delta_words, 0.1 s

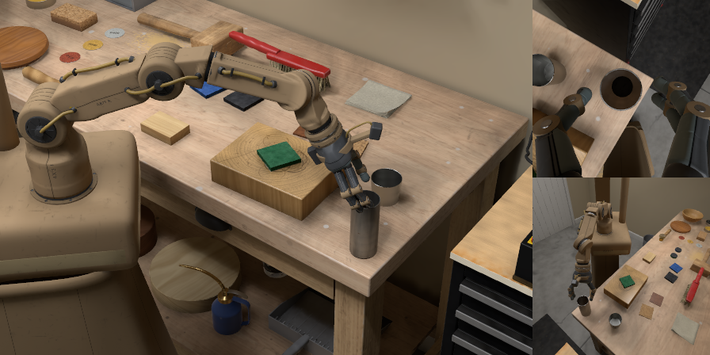R 140 964 1183, 50 87 -6, -12 0 -99, 62, tips 0 -38 123, 10 38 123, -10 39 123. Camera 1986, -2 62 78, 100 3 0

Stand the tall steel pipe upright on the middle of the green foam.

R down 5 away 1 tipaway 0 close 6t500501500i500498500m500497500
